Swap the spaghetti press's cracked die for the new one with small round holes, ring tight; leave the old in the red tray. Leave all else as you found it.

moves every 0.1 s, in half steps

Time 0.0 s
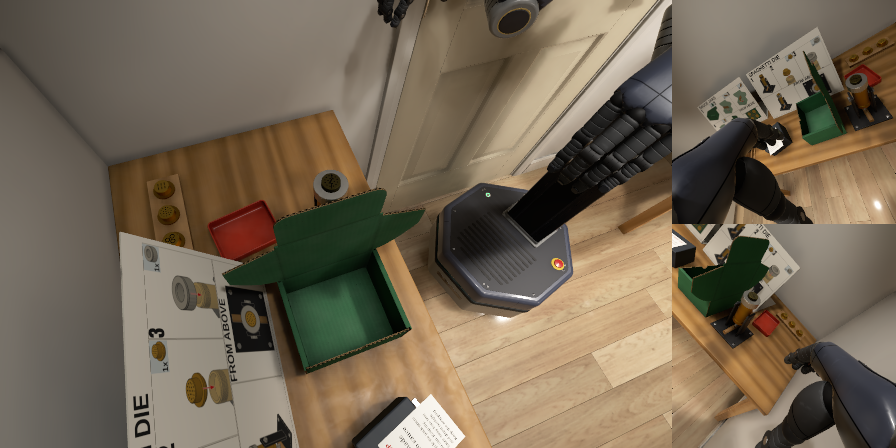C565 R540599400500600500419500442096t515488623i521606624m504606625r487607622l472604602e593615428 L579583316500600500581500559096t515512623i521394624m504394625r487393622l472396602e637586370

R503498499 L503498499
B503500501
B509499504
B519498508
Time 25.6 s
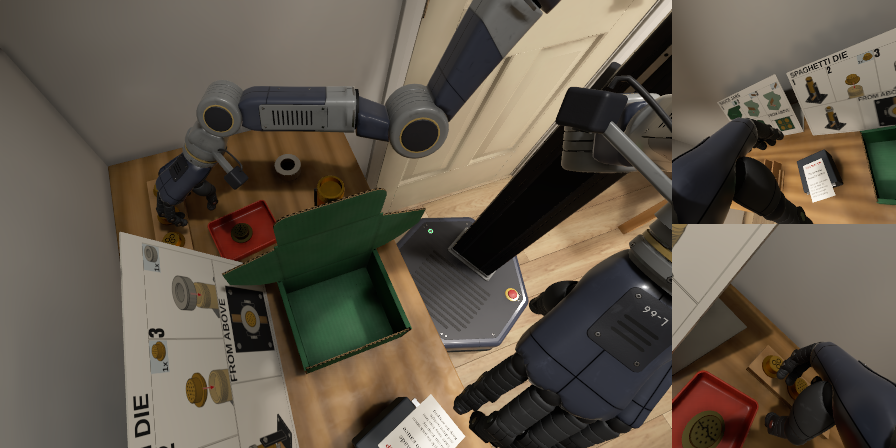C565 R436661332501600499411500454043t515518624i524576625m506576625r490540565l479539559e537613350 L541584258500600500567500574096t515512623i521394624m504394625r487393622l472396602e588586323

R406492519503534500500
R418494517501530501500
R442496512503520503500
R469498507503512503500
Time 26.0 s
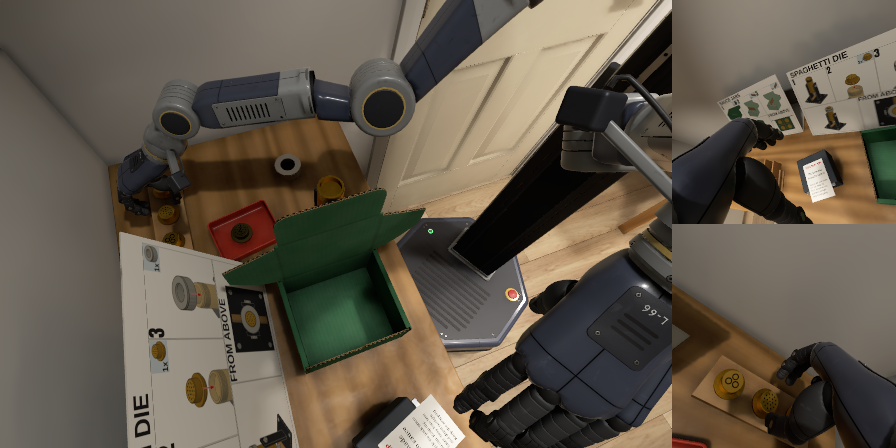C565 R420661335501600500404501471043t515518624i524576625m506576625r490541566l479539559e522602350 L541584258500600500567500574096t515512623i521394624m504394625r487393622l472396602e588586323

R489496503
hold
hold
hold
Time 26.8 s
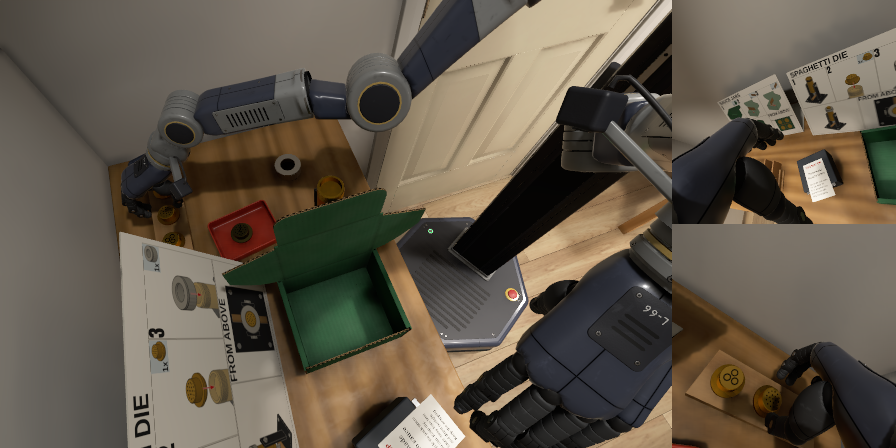C565 R420667337500600500404500472043t515518624i524576625m506576625r490541566l479539559e520601352 L541584258500600500567500574096t515512623i521394624m504394625r487393622l472396602e588586323

R506536503t500512500i500488500m500488500
R504522501m500488500
R503508500t500510500i500490500m500495500
Rt500504499i500499499m500498499
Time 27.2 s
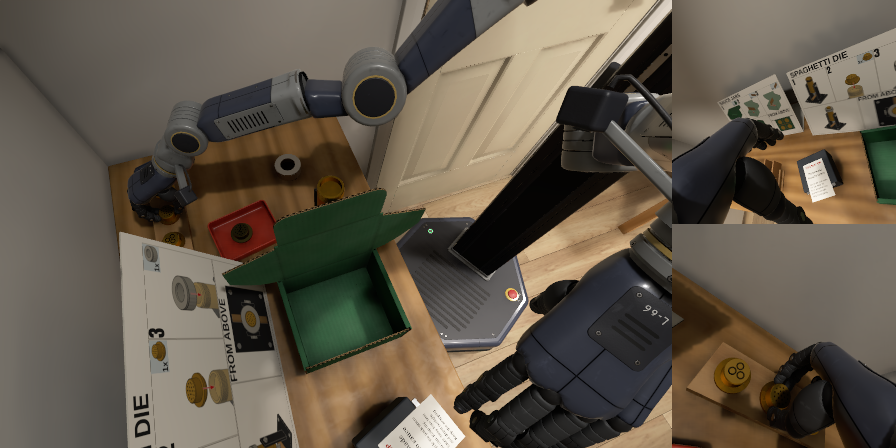C565 R420672337500600500404500472026t515525625i524566626m506567626r490541566l479539559e519600354 L542583258500600500567500574096t515512623i521394624m504394625r487393622l472396602e588586323

Rt501517494i499494497m500493496r500500498l500501498
Rt503527490i498489496m500488494r500500497l501500497
R504496501i498487496m500487494
R504484501t503527490i498486496m499485494r500500497l501500497
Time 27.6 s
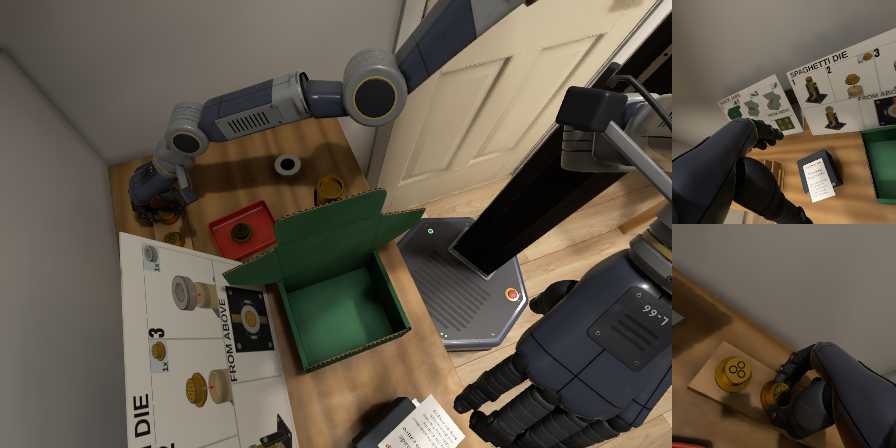C565 R420672337500600500404500472024t516528624i524567625m506567625r490540563l479539557e519600354 L541584258500600500567500574096t515512623i521394624m504394625r487393622l472396602e588586323

R506468500t502528490i498485496r500500497
R518442498499496501500t503529489i498484495m499484494l500500498
R534422499500494500500t503530488r500500497l500500498
R552416497500494500500t503531488l500500498
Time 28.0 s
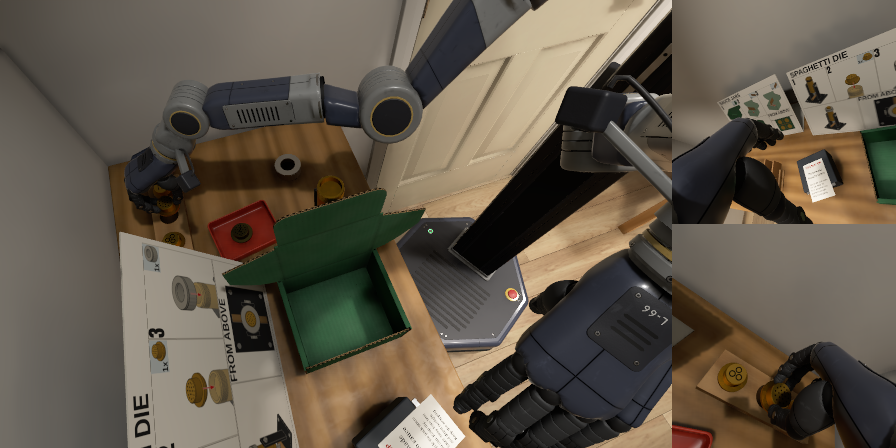C565 R425659336500600500405500470023t516528624i525566625m505566625r490540560l479539554e525605350 L541584258500600500567500574096t515512623i521394624m504394625r487393622l472396602e588586323

R566418496500492500500t503530488r500501497l500501498
R578424496499492499500t503529489m500485494l500501498
R582428495499492499500t503528490i497486496r500501498
R585434494500492497500t502527490m500486494r500501498l500501499e548524493
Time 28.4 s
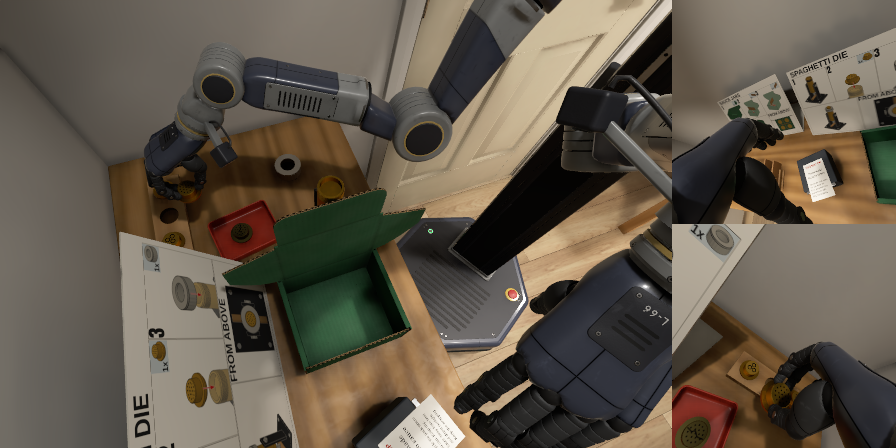C565 R441643335499600500407499464023t516528624i524566625m506566625r490541557l478540552e538613348 L541584258500600500567500574096t515512623i521394624m504394625r487393622l472396602e588586323

R588436494501492499500i497487496l500501499
R590440494501492499500t502526491r499501499
R592442493500494497500t502525491m500487495r499501499
R592444493500494497500
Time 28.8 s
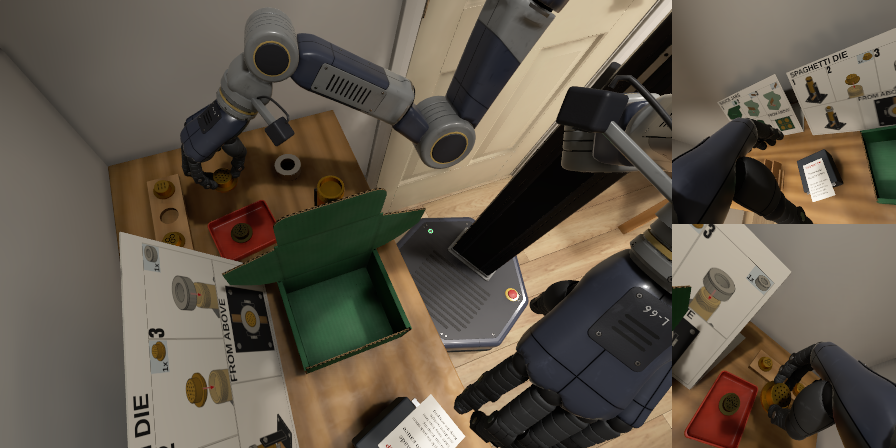C565 R461630333499600500409499459024t515527624i524566625m506566625r490542556l478541551e549618349 L542584258500600500567500574096t515512623i521394624m504394625r487393622l472396602e588586323

R593448494500492497500
R596450494499492499500i498487496r500501500
R596452494499492499500
R599456494501492499500
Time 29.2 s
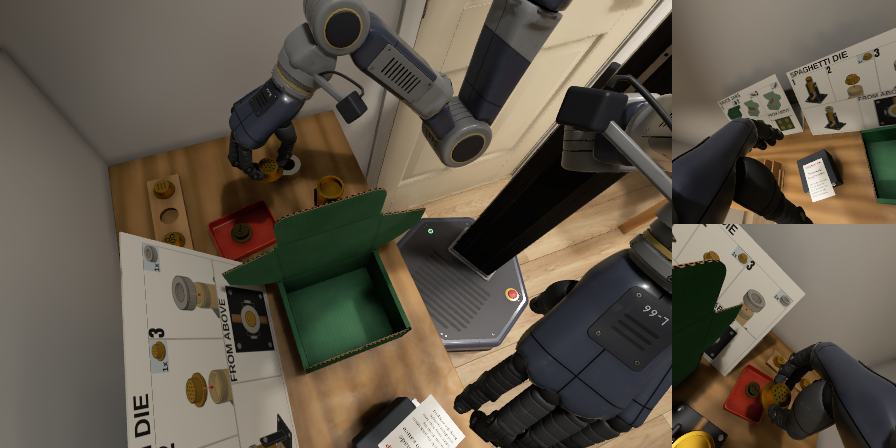C565 R482620332499600500411499454024t515527624i524566625m506566625r490543556l478541551e557622352 L541584258500600500567500574096t515512623i521394624m504394625r487393622l472396602e588586323

R599462494501492499500
R596470494500494497500
R589482493500494497500
R562498495
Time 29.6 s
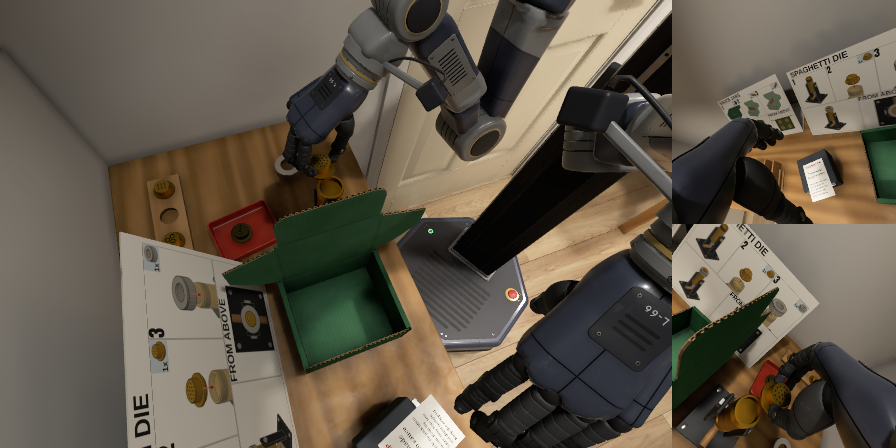C565 R501615330499600500414499449024t515527624i524566625m506566625r490543556l478541551e565625358 L542584258500600500567500574096t515512623i521394624m504394625r487393622l472396602e588586323

R535510497501496499500
R514508500
R506502500
hold
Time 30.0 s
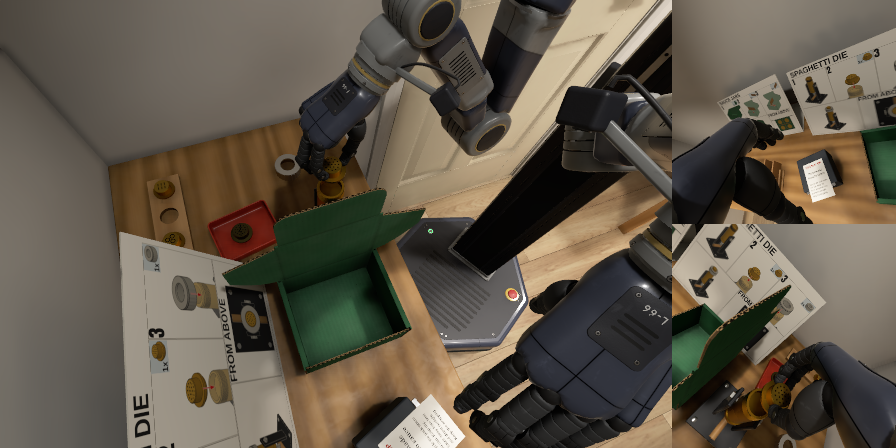C565 R504617330500600500414500448024t515527624i524566625m506566625r490543556l478541551e568626361 L541584258500600500567500574096t515512623i521394624m504394625r487393622l472396602e588586323

R503498500
R503498500
R504510501497500500500
R504526501
R504536501499500501500
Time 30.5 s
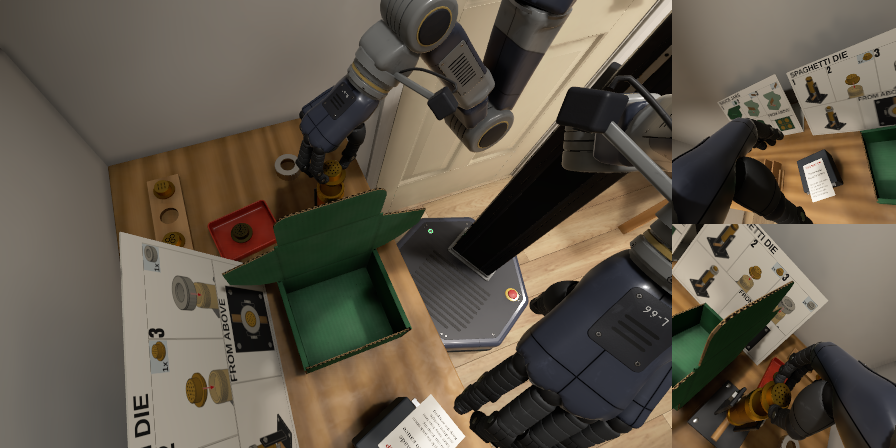C565 R504620330500600499414500448024t515527624i524566625m506566625r490543556l478541551e571626365 L541584258500600500567500574096t515512623i521394624m504394625r487393622l472396602e588586323

R504538501
R503530500499500501500
R503520500
R504512498
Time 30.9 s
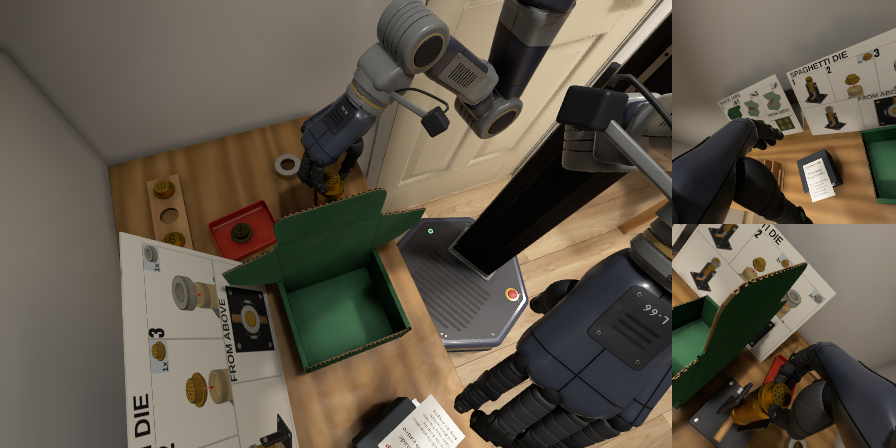C565 R504627330500600499414499448024t515527624i524566625m506566625r490543556l478541551e577627373 L542584258500600500567500574096t515512623i521394624m504394625r487393622l472396602e588586323

R503508500
R503504500
R503500500
hold
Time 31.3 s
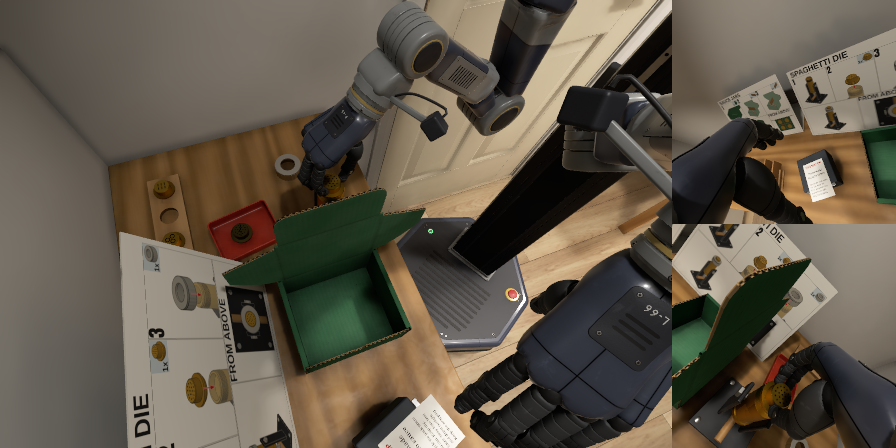C565 R504628330499600499414499448024t515527624i524566625m506566625r490543556l478541551e577627374 L542584258500600500567500574096t515512623i521394624m504394625r487393622l472396602e588586323

hold
Rt501513497i499493498m500493498
R503496500t500501500i500499500m500499500
R503484500t500499500i500502500m500501500
R503472503i500501500
R498472511t500500499i500501500m500501500
